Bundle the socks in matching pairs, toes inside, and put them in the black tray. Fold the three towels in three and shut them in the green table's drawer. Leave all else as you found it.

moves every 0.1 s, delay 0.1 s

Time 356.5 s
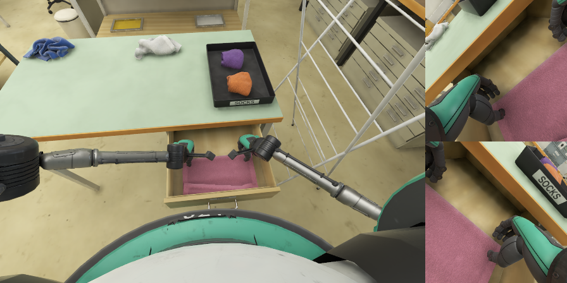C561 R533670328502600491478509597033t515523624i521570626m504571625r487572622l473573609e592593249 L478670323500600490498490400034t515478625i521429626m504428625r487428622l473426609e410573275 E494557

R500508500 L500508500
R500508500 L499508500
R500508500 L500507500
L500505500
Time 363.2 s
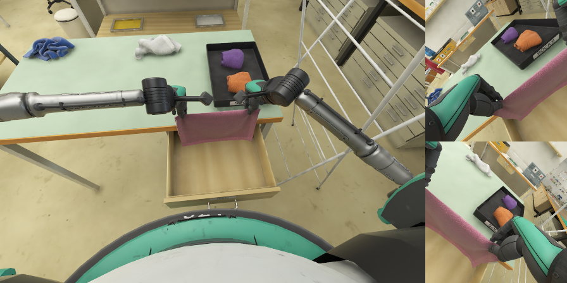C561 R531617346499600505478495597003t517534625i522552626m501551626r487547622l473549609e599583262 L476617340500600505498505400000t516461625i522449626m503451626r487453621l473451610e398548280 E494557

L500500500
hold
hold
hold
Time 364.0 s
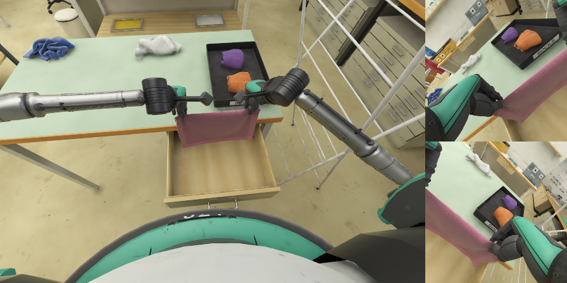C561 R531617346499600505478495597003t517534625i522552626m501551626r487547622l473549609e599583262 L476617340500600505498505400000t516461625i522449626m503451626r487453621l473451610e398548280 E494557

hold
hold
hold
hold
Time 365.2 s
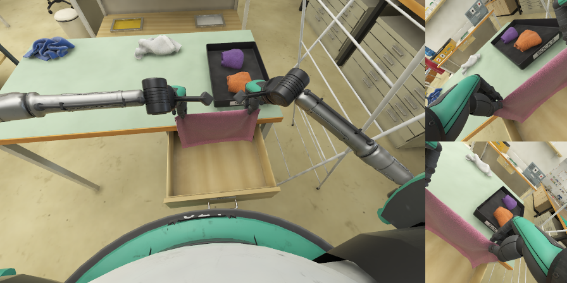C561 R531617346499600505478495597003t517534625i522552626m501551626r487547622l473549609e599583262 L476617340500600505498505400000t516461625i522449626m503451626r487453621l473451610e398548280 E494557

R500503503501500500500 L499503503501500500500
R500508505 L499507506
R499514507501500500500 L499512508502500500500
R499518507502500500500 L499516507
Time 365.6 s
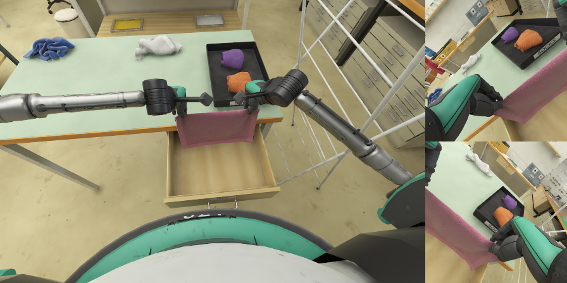C561 R531619347499600505478494597003t517534625i522552626m501551626r487547622l473549609e598584262 L476619342500600505498505400000t516461625i522449626m503451626r487453621l473451610e399550280 E494557

R500522505 L500520502502500500500
R500524501 L500521496e503508499
R501522494501500501500 L501516487
R502519487 L502510481
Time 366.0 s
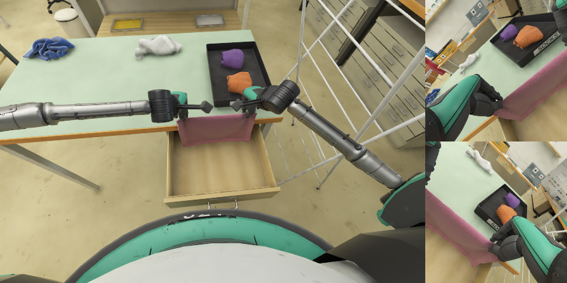C561 R531629349499600507478493597003t517534625i522552626m501551626r487547622l473549609e597586259 L476627342500600508498508400000t516461625i522449626m503451626r487453621l473451610e400553279 E494557

R503513480 L502506477
R502507476 L502504476
R503504475 L502505476
R503505475 L502507477e499504497
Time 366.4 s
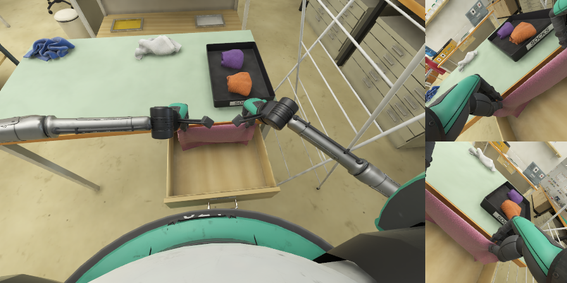C561 R532634341498600508478492597003t517534625i522552626m501551626r487547622l473549609e600586252 L477630333501600508498508400000t516461625i522449626m503451626r487453621l473451610e399556277 E494557

R502508476 L502510478499500501500
R503512477499500499500 L502512480
R502514479 L503514480498500500500
R502516480 L502515481
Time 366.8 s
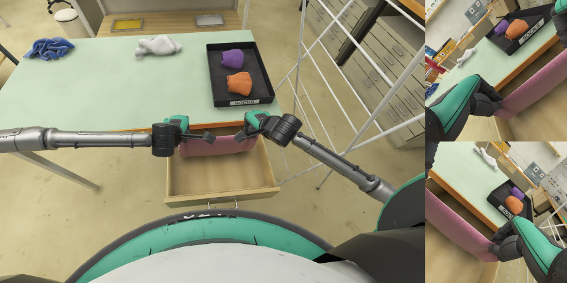C561 R533637331498600507478493597003t517534625i522552626m501551626r487547622l473549609e603585246 L478634324500600507498507400000t516461625i522449626m503451626r487453621l473451610e398559275 E494557

R502516480498500500500 L502515481
R502516480 L502516481498500500500
R502516480498500499500 L502516482
R502517480498500499500e503497491 L501516482498500500500e502506498
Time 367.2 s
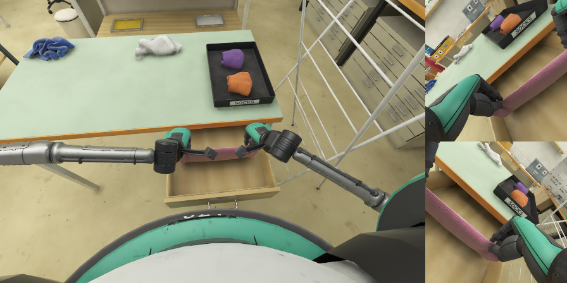C561 R533644322499600505478494597003t517534625i522552626m501551626r487547622l473549609e604585240 L479640316500600505498505400000t516461625i522449626m503451626r487453621l473451610e399563273 E494557

R502516482 L501514484
R502515485498500500500 L502513486499500500500
R502512488 L501512488498500500500
R501509490 L501508491
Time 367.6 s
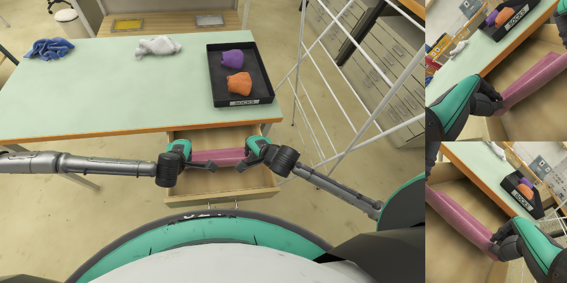C561 R534651315499600503477497597003t517534625i522552626m501551626r487547622l473549609e605584237 L479647309500600503499503400000t516461625i522449626m503451626r487453621l473451610e400566272 E494557

R501505494 L500504495
L500502498
hold
hold
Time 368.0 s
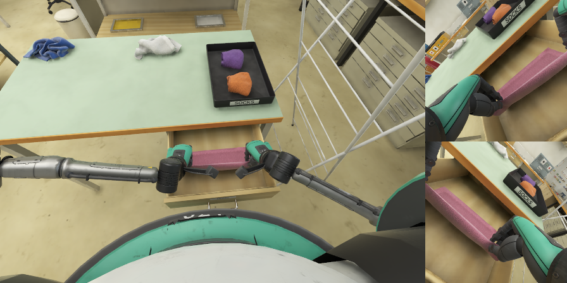C561 R534653313499600503477497597003t517534625i522552626m501551626r487547622l473549609e605584236 L479648308500600502498502400000t516461625i522449626m503451626r487453621l473451610e400567272 E494557

L500499500
hold
R500500499 L500499499
R500500496499500500500 L500500496
R501500492 L501500491
R502499488499500499500 L501500486499500500500
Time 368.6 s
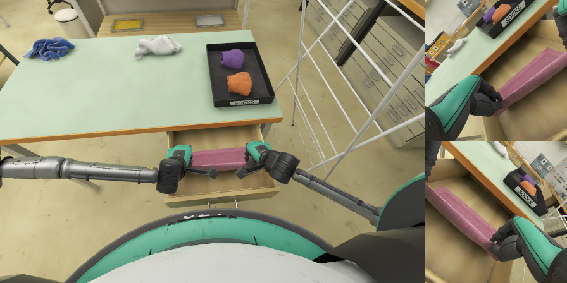C561 R534653312499600502477498597003t517534625i522552626m501551626r487547622l473549609e606584235 L479648307500600502499502400000t516461625i522449626m503451626r487453621l473451610e400567271 E494557

R502500487499500499500 L501500485498500500500
R501505492497500499500 L500505494496500500500
R500509500495500499500 L500509506494500500500
R499508509494500499500 L499508517493500500500e505494509
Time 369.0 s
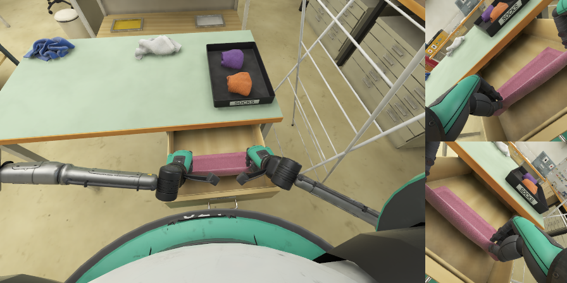C561 R535654308500600499477501597003t517534625i522552626m501551626r487547622l473549609e606584235 L480650303500600498498498400000t516461625i522449626m503451626r487453621l473451610e400568271 E494557

R498504516494500499500 L498504523494500500500e504492511
R498502520495500498500 L497502524495500500500e504492509
R498502520494500498500 L497503522495500500500e505495508
R498503519494500499500 L497505522495500500500
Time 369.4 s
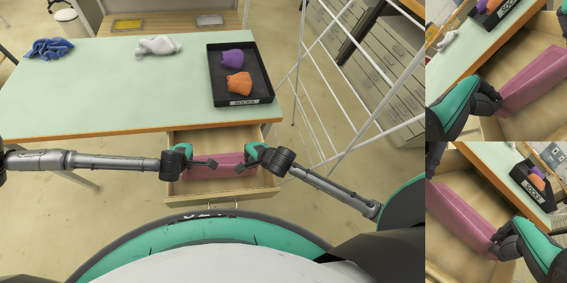C561 R534656314503600491478510597003t517534625i522551626m501551626r487547622l473549609e602587242 L479652311500599489498489401000t516461625i522449626m503451626r487453621l473451610e402565275 E494557

R498506519494500499500 L497509521495500500500
R499508519494500498500 L498510520495500500500
R499509518494500498500 L498511519495500500500
R498511516494500499500 L497513518496500500500
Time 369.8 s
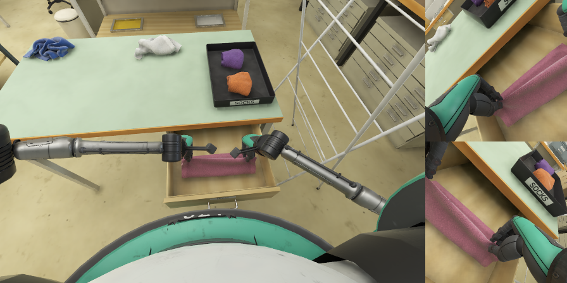C561 R534659322505598482478519596003t517533625i522551626m501551626r487547622l473549609e596590250 L478656319500598482498482402000t516461625i522449626m503451626r487453621l473451610e406565278 E494557

R498512515494501499500 L497515516497500500500
R499513514495501499500 L498517514497500500500
R499514513495500499500 L498518512497500500500e513504506
R499514511496500499500 L499518510498500500500
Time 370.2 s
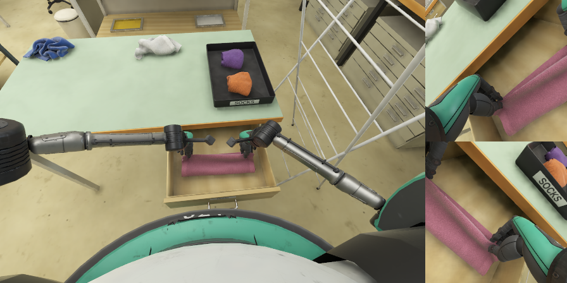C561 R533664328506596474479527594003t517533625i522551626m501550626r487547622l473549609e590592256 L478662326500597476498476403000t516461625i522449626m503451626r487453621l473451610e411567280 E494557

R500513509497500499500 L498516508498500500500
R500511506498500499500 L499514505
R500509504498500499500 L499510504
R500505502 L499506502
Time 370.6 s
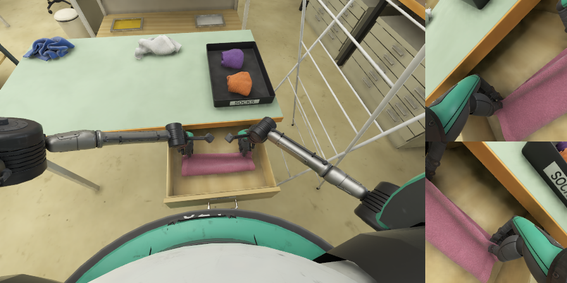C561 R533669331507595469479532592002t517533625i522551626m501550626r487547622l473549609e586593260 L477669329500596473498473404000t516461625i522449626m503451626r487453621l473451610e415569281 E494557

hold
hold
hold
Rt503540480i497478489m503489494r500502500l500501501 L499501499t505462479i496523489m502510494r500499501l499498500
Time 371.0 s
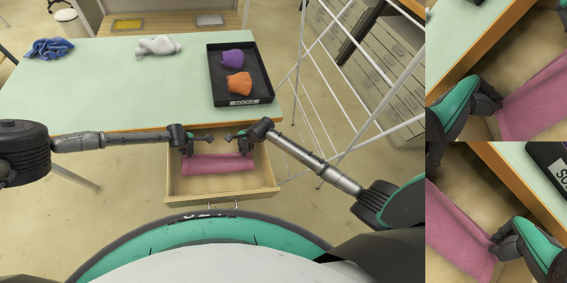C561 R532670331507595469479532592002t517533625i522551626m501550626r487547622l473549609e586593260 L477670329500597474498474404000t516461625i522449626m503451626r487453621l473451610e415569281 E494557

R500501500501500500500t501524490i498491495m503498497r500508500l499507501 Lt502479490i498506497m501500497r500492501l498490501
R500501499502500500500t498503498i499507499m502509499r499514500l499514501 L499501499502500500500t500502498i499493499m499488500r500489500l499486500
R500501499503500501500t498495500i500510499m501512500r500515500l500512500 L500501500503500500500t498510499i499489499m498488500r500488500l500486500
R501500502505500501500t497493500i500511499m502512500r500511500 L500500500505500500500t498512500i499489499m498487500r501492499l501491499
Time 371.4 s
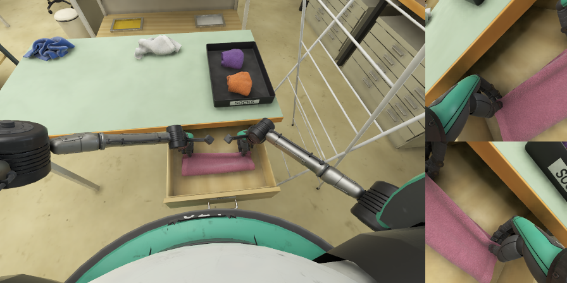C561 R533671331507595471479530593010t517534624i521559625m503559625r487559622l472561610e586593259 L477670329500597476498476403006t516463623i522441626m505441625r487442622l472438610e415570280 E494557

R500499504508500502500t497493500i500509499m502509499l501506499 L500498502507500500500t499511501i499492499m499493500r500493500l501495499
R499497506511500503500t499497500i500504500m501503500 L500497503510500500500t500504501i499498500m499498500r500495500
R499496507514500503500t500500501i500500501m500499500 L500496504513500500500t500500501i500501500
R499493508516500504500t501501500l500501500 L500494504514500500500t500498500
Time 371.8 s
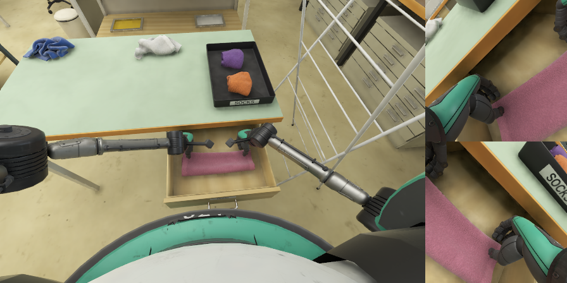C561 R532670334504599485478515596024t514528624i521566625m504566625r487565622l473567609e588593255 L477670331500599489498489401022t515472625i521435625m504435625r487435621l473434609e413571278 E494557

R499491507516500504500i500498500 L499491503514500500500e493502494
R500486502515500504500 L500487498513500500500
R500483495514500503500 L501484492512500500500
R501482484512500503500 L502484482510500500500
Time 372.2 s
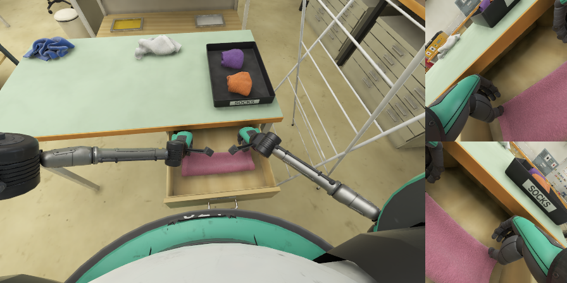C561 R532665336498600507478493597021t515529624i521564625m504565625r487565622l473567609e592593246 L477664331500600508498508400020t515470624i521435625m504436625r487435622l473433609e409572274 E494557

R502485474509500502500 L503485472508500500500
R504490466506500501500e514492467 L504490464506500500500e489504487
R504494464504500501500e513491469 L504495462504500500500e492505489
R503498475 L503499474
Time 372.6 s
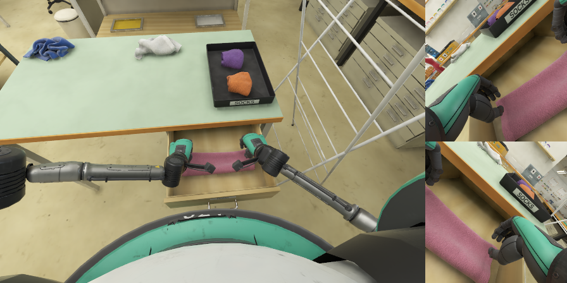C561 R533660324496598517478482596021t515529624i521564625m504565625r487565622l473567609e597591233 L478660319500598518498518402020t515470624i521435625m504436625r487435622l473433609e405574270 E494557

hold
hold
hold
hold
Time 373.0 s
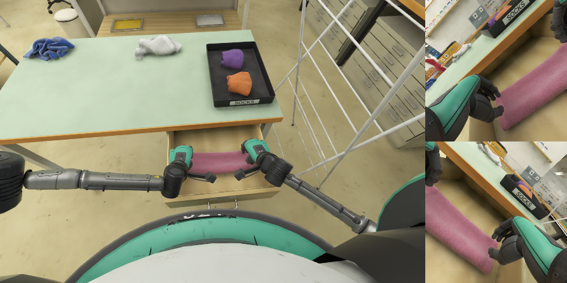C561 R534660321496598518478482596021t515529624i521564625m504565625r487565622l473567609e598590231 L478660316500598518498518402020t515470624i521436625m504436625r487435622l473433609e404574269 E494557

hold
R500500499
R500500499
R500500499
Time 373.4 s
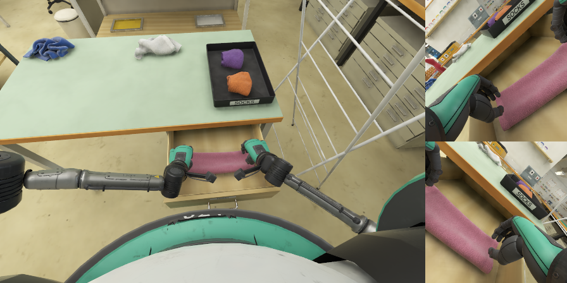C561 R534660321496598517478482596021t515529624i521564625m504565625r487565622l473567609e598590231 L478660316500598518498518402020t515470624i521436625m504436625r487435622l473433609e404574269 E494557

hold
hold
R499503498t500501500i500499500m500499500r500497500l500497500 L501503499499500500500t500499500m500501500r500503500l500503500
R497506497499500500500t501509498i500495499m500498499 L502506498t501491498i500504499m500503499
R496509496498500499500t500501500i500498500m500498500l500499500 L503510498498500500500t500498500i500502500m500502500r500502500l500501500
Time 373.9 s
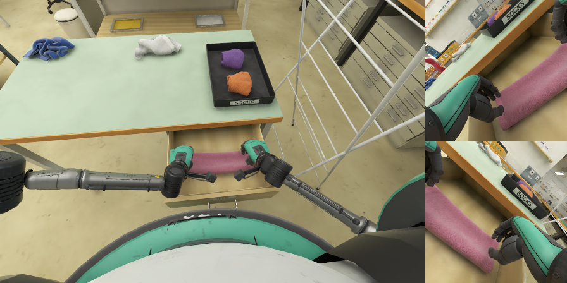C561 R533661320496598517478483596017t515531624i521563625m504564625r487563622l473565609e597591231 L479661315500599517498517401017t515468624i521436625m504437625r487437622l473436609e405575269 E494557

R497511496497500499500t500505499i500497499l500499500 L503512499497500500500t501494498i500503499m500502499r500501500l500501500
R498514496497500499500t501516495i500492498m500495499 L502514499497500500500t501487496i500507498m501504499
R499516497497500500500t500499500i500501500m499500500 L501515499498500500500t500501500i500500501m501500500
R500515498t501507498i500496499m500497499 L500515498498500500500t500496499i500502500m500501500
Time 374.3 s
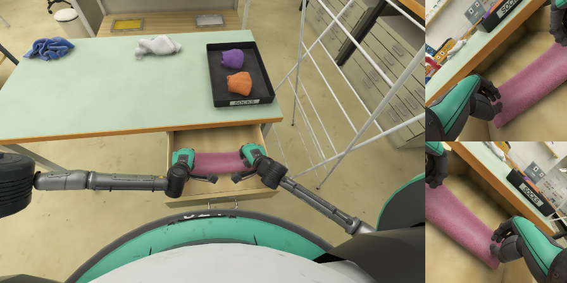C561 R532667319497599513478487597002t516542621i521557624m504560624r487562622l473564609e595592231 L480667315500599513498513401003t516458621i521442624m504440624r487438622l472437609e408577269 E494557

R500514499499500500500t499490504i500505502m500501501 L500513499t499509503i500497501m500499501
R500512499t499494502 L500511500e505502501
R500509500t499493502 L500509500
R500505500i500501500 Lt500504501
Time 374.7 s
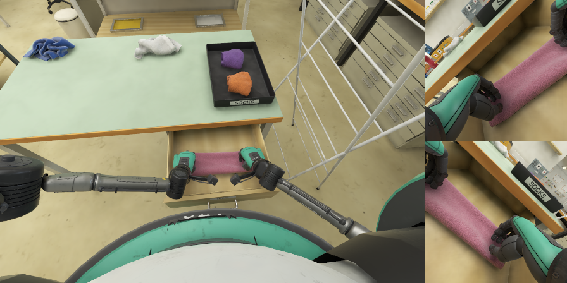C561 R532672319497599512478488597012t516535624i521561626m504561625r487562622l473564609e593594232 L480672315500599512498512401010t515464624i521439625m504439625r487438622l472437609e410579269 E494557

Rt499497501 Lt500505501
Rt499496501
Lt500506501m499499500
R500501501t499496501 L499502500t500507501
R500501504501500500500t499495501 L499502503501500500500t500507502i500499501
R500501507502500500500 L498502507502500500500t500507502
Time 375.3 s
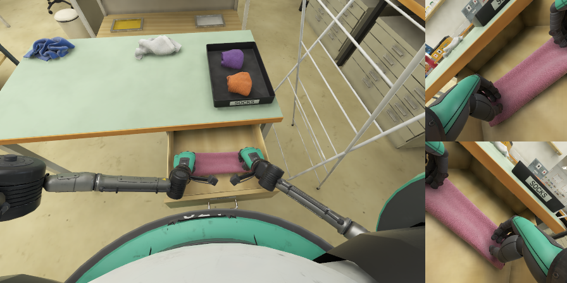C561 R532672319497599512478488597013t515533624i521561625m504561625r487562622l473564609e592594232 L480672315500599512498512401011t515465623i521439625m504439625r487438621l472437609e410579269 E494557

R500501512503500500500t499496501 L498502511503500500500t500507502
R499501516504500501500 L497502514503500500500
R499502518504500501500t499499500 L497503518504500500500t499501500
R499502519505500501500t499501500 L496503520506500500500t499499500
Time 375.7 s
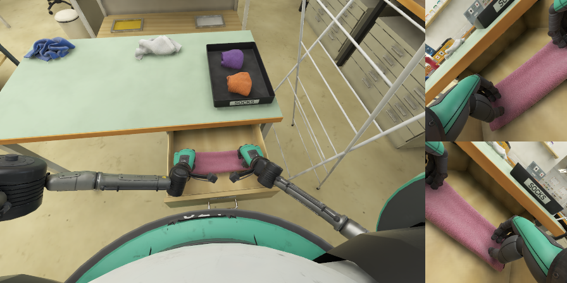C560 R531672324496599516478483596017t515529625i521561625m504561625r487562622l473564609e590595234 L480671320501599516498516401020t516473625i521439626m503439625r487438621l472437609e410579270 E494557

R499501521506500501500t499502500 L496503520507500500500t499497500e506502503
R499501520507500501500t499502500 L496503519508500500500t499496499m501500500e507502503
R499502519507500501500t499502500 L496503518508500501500t499496499
R500502517507500501500 L496503516507500501500t499497499
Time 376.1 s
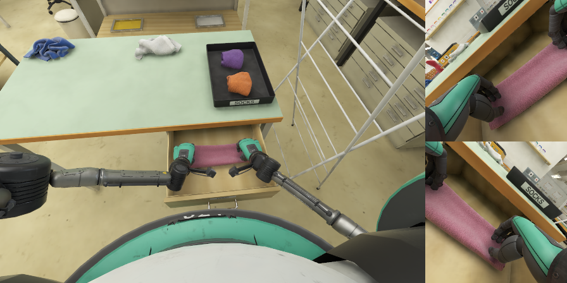C561 R531672332495597524478475594015t515531625i521561625m504561625r487562622l473564609e585598235 L479671328501597525498525403016t515469625i521438626m504438625r487438621l472437609e413579271 E494557

R500501515506500502500 L497502514506500500500
R500501511505500501500t499500500 L497502511
R500501507 L498502506503500500500
L499502503
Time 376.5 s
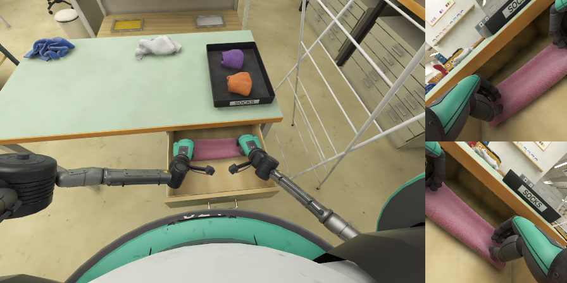C561 R530671337493595531478468592013t515533625i521561625m504561625r487562622l473564609e582599235 L478671333501595531498531405013t515467624i521438626m504438625r487438621l472437609e414580271 E494557

Rt499498500 Lt499501501
Lt500502501
Re502499502
Rt499498500e508497508
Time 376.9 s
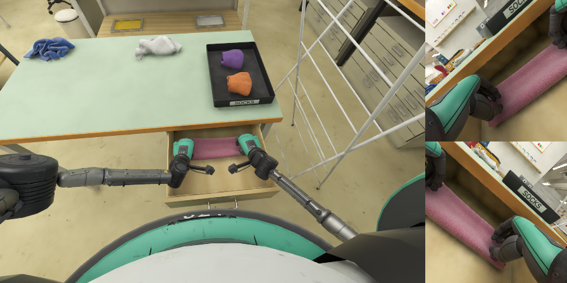C561 R530671337493595532478468592013t515533624i521561625m504561625r487562622l473564609e582599236 L478671333501595533498533406013t515466624i521438626m504438625r487438621l472437609e414581271 E494557

Re514494514 Lt500503501
Re517492518
Re517490520
Rt500497500e517489521 Lt500503501
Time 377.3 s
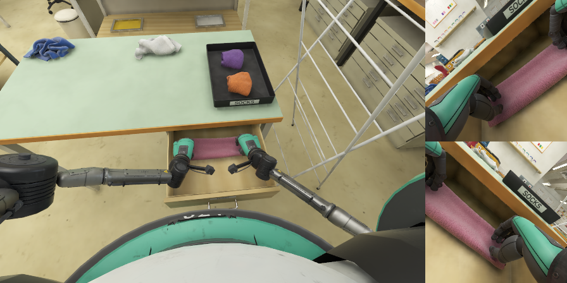C561 R530671337493595532478467592013t515533624i521561625m504561625r487562622l473564609e588596242 L478671333501595533498533406013t515467624i521438626m504438625r487438621l472437609e414580270 E494557

Re515488522 Lt500504501
R502502502501501501500t500503501i500495500m500495500r500495500l500496500e510491518 L499502501t500497500i500505499m500505500r500505500l500504500
R501501505503501501500t500502501 L498502503503500500500t500496500
R500501508505500501500t500503501l500496500 L498502506506500500500t500498500i500503500m500502500r500505500l500504500
